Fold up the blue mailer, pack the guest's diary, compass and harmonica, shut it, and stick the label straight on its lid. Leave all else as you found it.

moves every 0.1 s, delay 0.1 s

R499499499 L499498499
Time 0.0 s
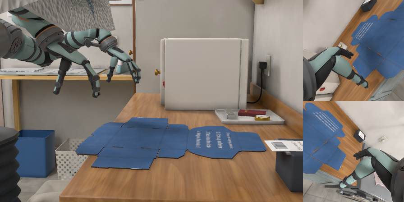C510 R457529465500600500596500473081t513490603i518589604m503590605e424465399 L475535571500600500404500527081t513510603i518411604m503411605e396515617

B499504506
B495513521
L498499502 B491523538
R497497507 B489529550
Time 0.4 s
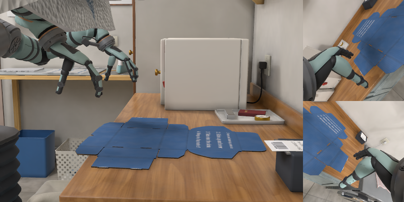C510 R458529471499600501597501478081t513490603i518589604m503590605e427465404 L472534578500600501403499522081t513510603i518411604m503411605e392515621

B488531553
B489528546
B493519531
B497507513
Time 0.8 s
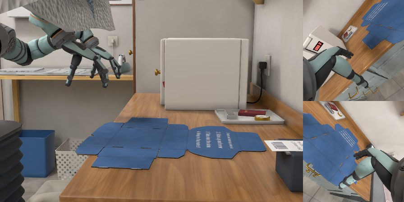C510 R456529504500600499600500492081t513490603i518589604m503590605e437465429 L454535611500600499400500508081t513510603i518411604m503411605e370515638

hold
hold
hold
hold
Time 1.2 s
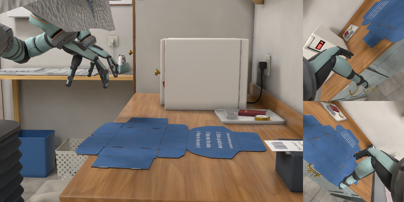C510 R457529501499600501600501493081t513490603i518589604m503590605e438466431 L454534609500600501400500507081t513510603i518411604m503411605e367514641

hold
hold
hold
hold
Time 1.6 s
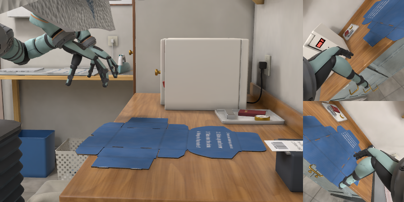C510 R456529504500600500600500493081t513490603i518589604m503590605e438465433 L453535612500600500400500507081t513510603i518411604m503411605e366515640

hold
hold
L501500500499500499500
L508502498497501498500
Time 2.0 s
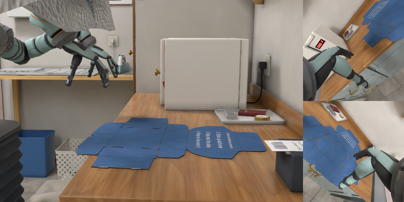C510 R457529503500600500600500493081t513490603i518589604m503590605e438465432 L454535611500600500400500507081t513510603i518411604m503411605e366515640

L518504494495503497500e515513498
L528507490493504495500e523520495
L537509485492505494500e530523493
L544511479492507493500e538523490
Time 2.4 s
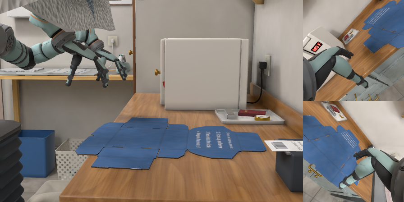C510 R457529503500600500600500493081t513490603i518589604m503590605e438465432 L464538608505599491401506511081t513510603i518411604m503411605e372520639

L551511471493509492500
L555509462494511491500
L556506454496512490500e553515479
L554502448499512489500e553506477
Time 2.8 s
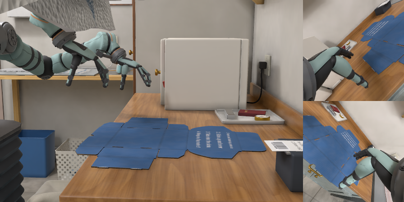C510 R457529503500600500600500493081t513490603i518589604m503590605e438465432 L488543593513597479405518525081t513510603i518411604m503410605e392529634

L549498447501512489500e551501475
L542494449503512490500e546496475
L534492454505511490500e540493477
L526491463505508491500e531492481
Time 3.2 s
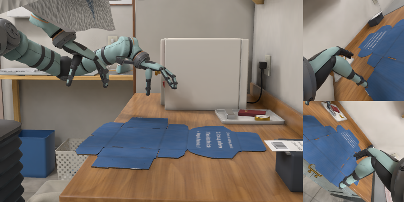C510 R457529503500600500600500493081t513490603i518589604m503590605e438465433 L509543571523595479414530542081t513510603i518411604m503410605e414529623

L517493474503506494500e522493486
L509494485502503496500e512496491
L502496493501501498500e505499495
Le502500498
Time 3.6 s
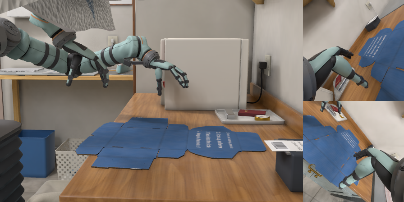C510 R457529503500600500600500493081t513490603i518589604m503590605e438465433 L517541562528594482420534550081t513510603i518411604m503410605e424526618

hold
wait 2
L499499499
L498498499
hold
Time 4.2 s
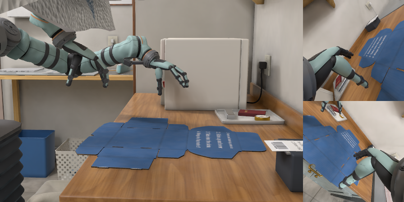C510 R457529503500600500600500493081t513490603i518589604m503590605e438465433 L516541562529594482421534550081t513510603i518411604m503410605e424526617

hold
hold
R499499500
R497502502503501502500
R494506506507503507500e503509497
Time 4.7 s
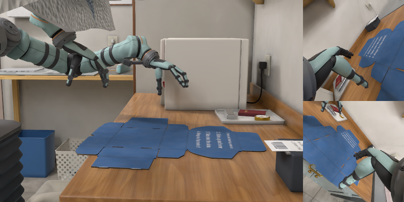C510 R456529504499600500600501493081t513490603i518589604m503590605e438465433 L516541562529594482421534550081t513510603i518411604m503410605e424526617

R491510512511505512500e504512498
R487513518516507516500e506519496
R483515524521510521500e507525494
R480512530526514527500e506527494
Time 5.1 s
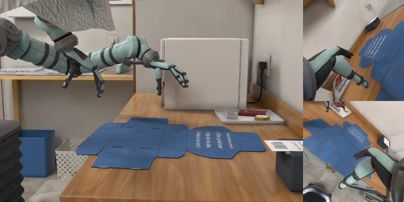C510 R451535511480596521596524486081t513490603i518589604m503590605e440471432 L516541562529594482420534550081t513510603i518411604m503410605e424526617

R479507536530519533500e506533493
R480499541534525539500e505538492
R486488543537530546500e504544492
R498474541538535552500e501546490 L499497499
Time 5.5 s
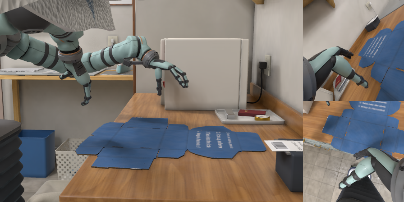C510 R442535530453554570563576483081t513490603i518589604m503590605e442484430 L516541562529594482421534550081t513510603i518411604m503410605e424526617

R514464534539539558500e497548489
R532455523540541563500e494546488
R548450507540541565500e491543488
R562452489539539566500e490538488
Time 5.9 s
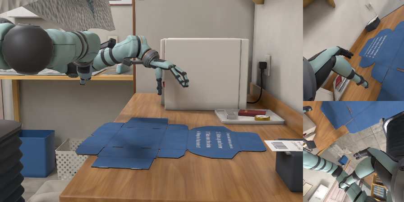C510 R450519544487481597487598518081t513490603i518589604m503590605e442503426 L516541562529594482421534550081t513510603i518411604m503410605e424525618

R570459472539536565500e489532488
R573470457539534563500
R570483446538533561500
R563498440538531559500
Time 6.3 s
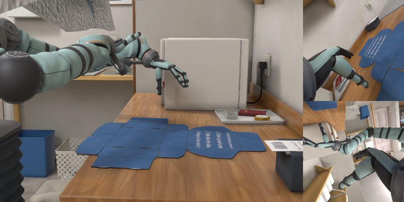C510 R487500530579467552449515585081t513490603i518589604m503590605e437515420 L516541562529594482421534550081t513510603i518411604m503410605e424526618

R553513437536529556500
R541526437534528553500
R528534441531526549500
R517539447528524546500
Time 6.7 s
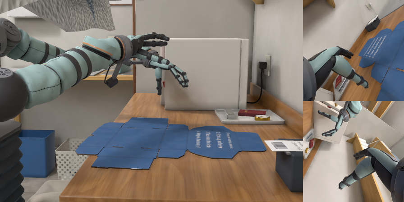C510 R509508505597522514499450587081t513490603i518589604m503590605e433522414 L516541561529594482421534550081t513510603i518411604m503410605e424526618

R506540454524522542500
R497537461520520537500
R492532467517518532500
R489527474514515527500
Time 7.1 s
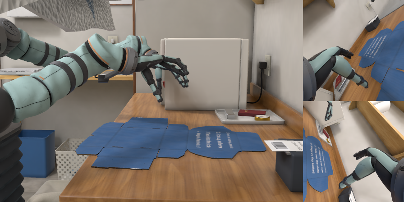C510 R511530482562578505566445550081t513490603i518589604m503590605e428529411 L516541561529594482421534550081t513510603i518411604m503410605e424526618

R488522481510511522500
R489516486507508517500
R491510490505506512500
R495504494503504507500
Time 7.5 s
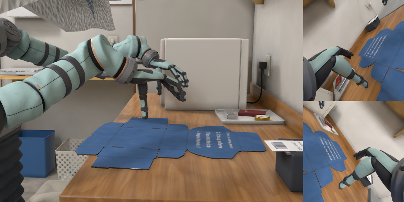C510 R506539475538592509586461532081t513490603i518589604m503590605e425531408 L516541561529594482421534550081t513510603i518411604m503410605e424526618

R497500497
hold
R499499500
hold
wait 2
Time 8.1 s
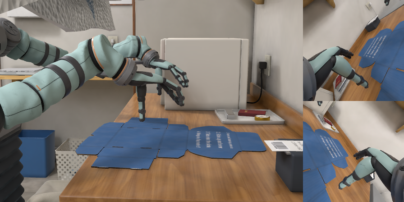C510 R505541473532594510590466528081t513490603i518589604m503590605e424531408 L516541561529594482421534550081t513510603i518411604m503410605e424526618

R498497499
hold
R498497500
hold
hold
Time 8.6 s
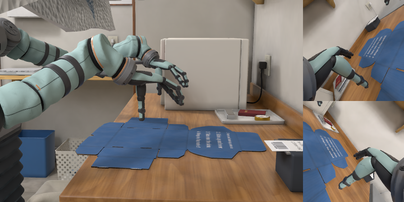C510 R505540473533594510590466528081t513490603i518589604m503590605e424531408 L516541561529594482421534550081t513510603i518411604m503410605e424526618

hold
Re499510508
Re497522516
Re496526522
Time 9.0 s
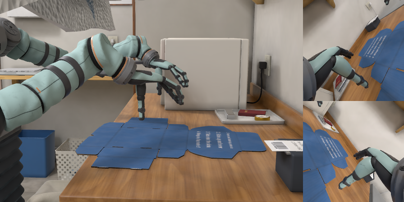C510 R505540473532594511590466529081t513490603i518589604m503590605e424533409 L516541561529594482421534550081t513510603i518411604m503410605e424525618

Re496523521
hold
hold
hold
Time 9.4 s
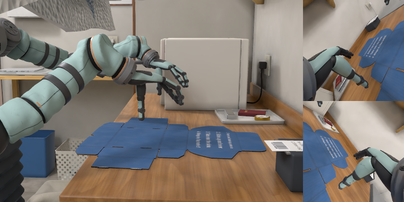C510 R505540473532594511590466528081t513490603i518589604m503590605e422541416 L516541562529594482421534550081t513510603i518411604m503410605e424526618

R504510498501500496500t500504501i500496501m500496500 L504510499498500496500t500496501i500504501m500504500
R510524496503500491500t500510501i500490501m500490500 L510523499495500492500t500490501i500510501m500510500
R512534496503500489500t500511501i500488501m500488500 L513533500494500491500t500489501i500512501m500512500
R511538496503500490500t500513500i500488500m500488500 L512538500495500491500t500487500i500512500m500512500
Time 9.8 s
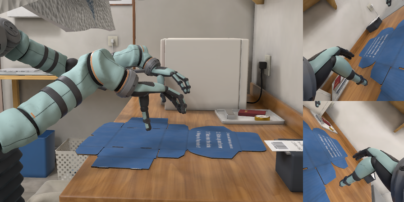C510 R508548472540591513586458527073t513496605i518581606m503583605e419545416 L520548561535591477423542549073t513504605i518419606m504417605e423531616

R507536497502500493500t500511500i500489500m500488500 L507536499497500494500t500489500i500511500m500512500
R502531499501500497500t500511500i500490500m500488500 L502530499498499497500t500489500i500510500m500512500
R499521500t500510500i500495500m500496500 L499521499t500490500i500505500m500504500
R498512500t500501500i500499500m500499500 L498513499t500499500i500501500m500501500
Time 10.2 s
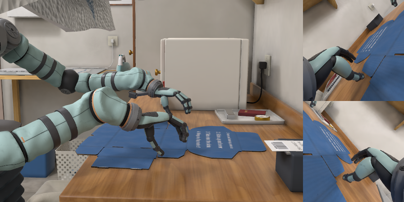C510 R511563472547587515583450526046t513510605i518568606m503568605e412553418 L523563561542587473427550546046t513490605i518432606m504432605e420540611

R498505499t500503500i500497500m500498500 L498506500t500497500i500503500m500502500
Rt501516497i500487498m500492499 Lt501485497i500513498m500508499
Rt503528492i499478495m500487497 Lt502474492i499521495m500513497
Rt500496500i500502500m500499500 Lt500505500i500498500m499500500
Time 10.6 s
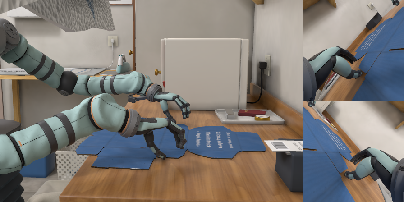C510 R511566472547587515583450526027t513522603i518559605m504563605e411554418 L523566561542587473427550546027t513478603i518441605m504437605e420542610

Rm500504501 Lm500495501
hold
L498496499
Rt500496501i500502500m500501500 L498496500t500507501i500498500
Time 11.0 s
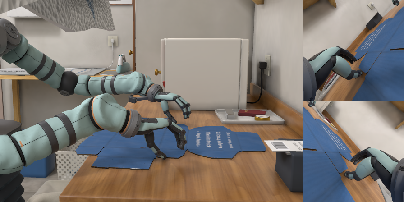C510 R511566472547587515583450526035t513516604i518564605m503564605e411554418 L523566561542587473427550546035t513482604i518436605m503435605e420542610

R499498500t500496501m500501500 Lt500506501
hold
Rt500496500 Lt499504501
Rt500496500
R498499501t500495500 L497499499501501500500
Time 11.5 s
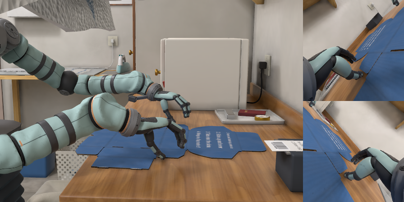C510 R511565472547587515583450526038t513515605i518566605m503566605e411554418 L523565561542587473427550546040t513486605i518434605m504434605e420542610

R495498504500498500500 L493499496501503500500t499504500
R493498505500494500500 L490498493500505500500
R496499498498490502500 L492498489502508501500
R498499491497486504500 L495499485504511503500t501504500
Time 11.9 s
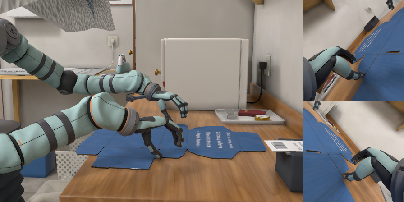C510 R509565474546587517581451532040t512513604i518566605m503566605e411553417 L520565559540587472429549551040t511487605i518434605m504434605e419541611

R500500487497485504500 L496500483504513504500
R501500486497484504500 L496500481504513504500t502502500
R500500486496484505500 L496500481504513503500t503501500
R500500485496484505500t498497500 L495500481505514503500
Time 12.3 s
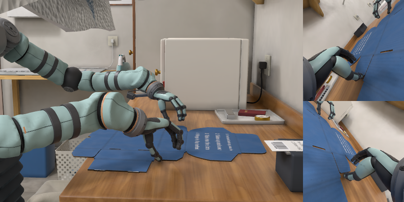C510 R509565469537590522575457550040t514513604i518566605m503566605e416540405 L518565553531590471437543565043t511489605i518434605m504434605e424538609

R501500485496484505500 L495500481505514504500t504500500
R501499486496484505500 L496500482504513504500t503499500
R501499487497484505500t498497500 L496499481504513504500t503499500
R500499488497484504500 L495499482505513504500t502499500
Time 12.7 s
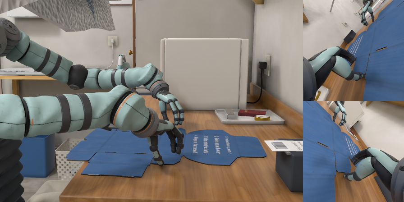C510 R509566462523595523562468572040t513513604i518566605m503566605e421528401 L516566544518594472452533581042t513489604i518434605m504434605e430535604

R499499489497485504500 L495499483504512503500t502499500
R499499491497487504500 L496499486503510503500t501498500
R499498495498493502500 L497499492502506502500
Rt500500501 L499498498
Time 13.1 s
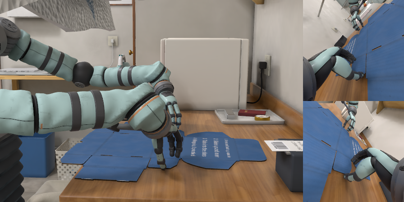C510 R509566458513597523547474584042t512511604i518566605m503566605e425526405 L515566537509597476465526590041t514488604i518434605m504434605e436532597

R499498500500500500500t500502500 Lt500498500
Rt501502500
Lt499499500
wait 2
Lt499500500
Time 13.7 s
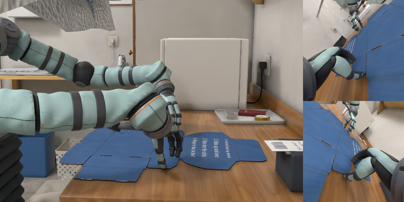C510 R509566458512597523547474584040t513513605i518566605m503566605e426526406 L515566537509597476465526590040t514486604i518434605m504434605e437532596

R499499501 L499500501
L500501501t499501500
Lt499501500
R499499500
hold
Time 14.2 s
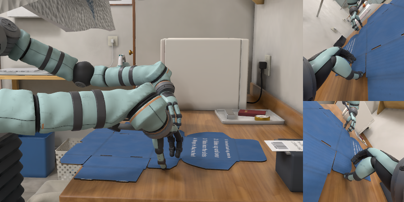C510 R509567458512597523547474584040t513513605i518566605m503566605e426526406 L515567537509597476465526590040t513486604i518434605m504434605e437532596

hold
R494499500500501500500 L497499502500503499500t498501500
R489499500500503500500 L495499503500506499500
R486499499500503499500 L497499503500505500500t499502500
R486499499500503499500 L500499501500503500500
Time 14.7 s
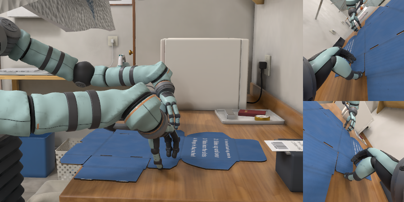C510 R507567458513597522549474583039t513514604i518566605m503566605e424526403 L514567538508597476470526592039t512485604i518434605m504434605e437532596

R488499500500503500500 L502499498t500503501
R491499500500503501500 L503499497
R498499501 L501500496
R503499504 L499500496
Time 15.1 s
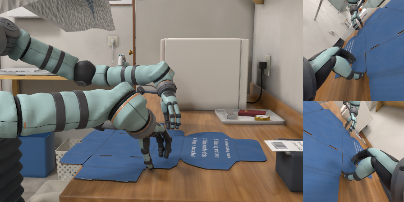C510 R502567458514597521553474581040t513513604i518566605m503566605e419526399 L515566538508597476472525593042t513488605i518434605m504434605e439531594

R503499507 L499501495
R502499507 L499501495499500500500t500498500
hold
R500499502t500502500 L499500498t501495499
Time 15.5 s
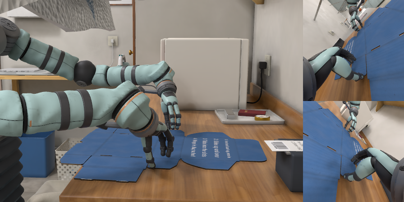C510 R504566460514597521553475581042t512511605i518566605m503566605e421526400 L515566536508597476472525593044t511491605i518434605m504434605e439531593

R499496501 L499497498
R499491502t501503500 L499492498t502495499
R499486503 L499486498t502495500
R499483504t502504500 L498483496
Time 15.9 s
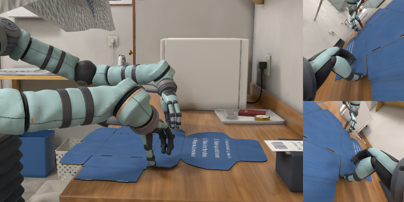C510 R504564460514597521553475581043t512510605i518566605m503566605e421526400 L515565535507597476472526593043t511489604i518434605m504434605e439531593

R499481506t502505500 L497481493t503494500
R500481509t502506500 L497481491
R501483512t502507499 L497483488t504492499
R501486512501500499500t503508499 L497486489499500500500
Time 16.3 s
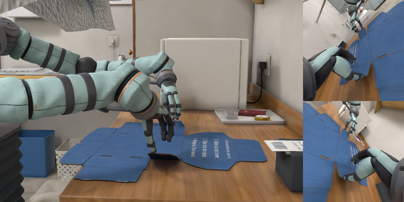C510 R504557463514597521553475581044t511509605i518566605m503566605e423522400 L514557533508597476472526593043t511490604i518434605m504434605e440528594

R499495501504500497500t503509499 L499495499496500499500t505491499
R498504489507500496500t503510499 L502505511492500498500t505491499
R499513484509500495500t503509500 L503513515490500498500t504492500
R499518484509500494500 L503518515490500497500
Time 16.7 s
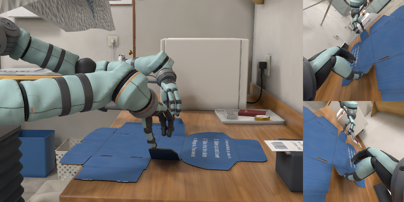C510 R504556462518594527552467579039t513514604i518566605m503566605e421523399 L515557534509594468473533590039t514485604i518434605m504434605e440529594

R499519487508500495500 L502519513491500497500t501495500
R499517489507501496500t501504500 L501517510493500497500t500497500
R499510494504501497500t500502500 L500509506496499498500
R499503498t500499500 L499502502t499501500
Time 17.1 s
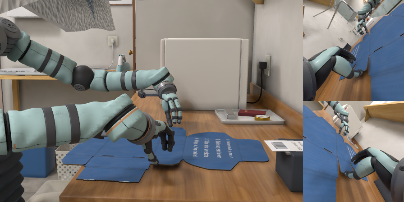C510 R505564456524589538549455575034t514519604i518566605m503566605e415533399 L516564539513589457475545586035t515481604i518434605m504434605e436535594

Rt499498500 Lt499503500
Rt499497500 Lt498504500
Rt499496500 Lt498504500
Rt499496500 Lt499503500
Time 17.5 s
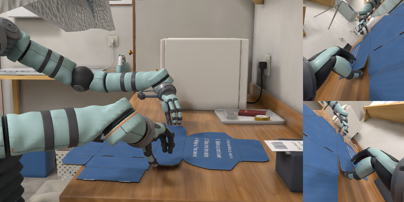C510 R505565456525589538549455574036t514517604i518566605m503566605e415534399 L516565539513589457474545585037t514484604i518434605m504434605e436536594

hold
L499498499499500500500
R501500502501500499500 L501500496
R504501504 L502501493499500500500
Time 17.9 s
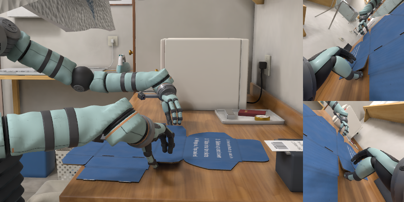C510 R505565456525589538549454574039t513514604i518566605m503566605e415534399 L517565539513589456474546585039t513486604i518434605m504434605e436536593

R503497506501499499500 L500498491499500500500
R501493508e506495503 L498493491
R500488510500500500500 L497488491t500501500
R500484511 L497484489
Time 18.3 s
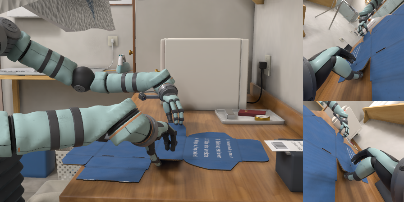C510 R506564459526588539548453574040t513513604i518566605m503566605e416534401 L517564535513589455474546585040t513486604i518434605m504434605e437536591

R501483517500501500500 L496483483
R503483524500502500500 L495483477500498499500
R504488529500506500500 L495487472499494499500t500499501
R504493531500510500500 L495493469499491500500
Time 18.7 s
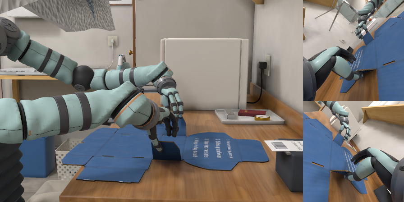C510 R508557468526589538550453573041t512512604i518566605m503566605e420530402 L516557526515589456472547584042t512489604i518434605m504434605e437535591

R504501531500511500500 L495501468500489500500e500504495
R504509529500511499500t500502500 L496509470500488500500t501497500
R503515524500511499500 L497515476499489500500
R502517517501509500500t501502500 L498518484499491500500t501497500
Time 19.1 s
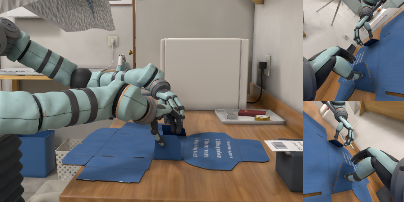C510 R510560481533588533562453563041t512512604i518566605m503566605e424528406 L515559513522588459458547578041t512488605i518434605m504434605e437537590

R500511508501505500500 L498511492500495500500
hold
R499501500t502500501
Rt503500501 Lt503500500
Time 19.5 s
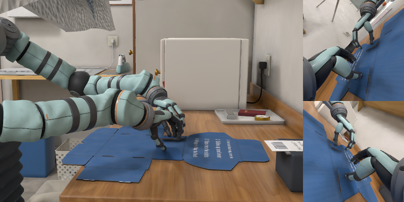C510 R511563484535588532566453559038t511515604i518566605m503566605e424533409 L515563510524588460453547575039t511485605i518434605m504434605e436540588

Rt503499501
Lt504501500
Rt504499500
Rt504498500 Lt504502500
L499501500
Rt504498500 Lt505502500
Lt505503500
Rt505498500
Rt505497500
Lt505504501
Rt504497501
Rt504497501 Lt505504501
hold
Lt505505501
Rt504496501
hold
Lt505506501
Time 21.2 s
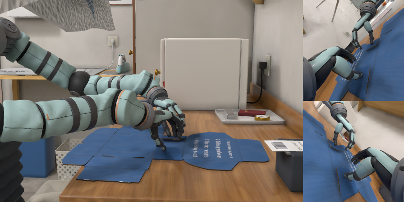C510 R511563484535588532566453559039t513514605i518566605m503566605e425532409 L515563510524588460453547575039t512485604i518434605m504434605e436540588

hold
Rt504495500
hold
Lt506507500
hold
Rt504495500
Lt505507500
hold
Lt505507500
Rt504494501
Lt505507501
R497500500 L497500501t504507501
R490496500499500500500 L491496502500501500500
R482490499499499500500 L483490505501502500500t503507501
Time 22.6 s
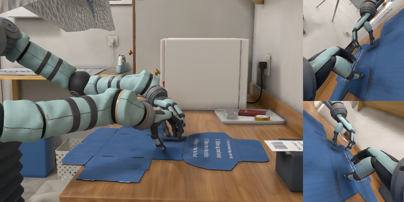C510 R511563484535588532566453559040t513513605i518566605m503566605e424533409 L514563510524588460453547575040t514487604i518434605m504434605e436540588

R477484497499497501500 L477485507501503500500
R472483495499495502500t500499500 L474482511501504501500t499500500
R466484486498492502500t498503499 L472483523502507502500t497496499
R462486475497488502500t497504499 L471486535503511502500t496494499
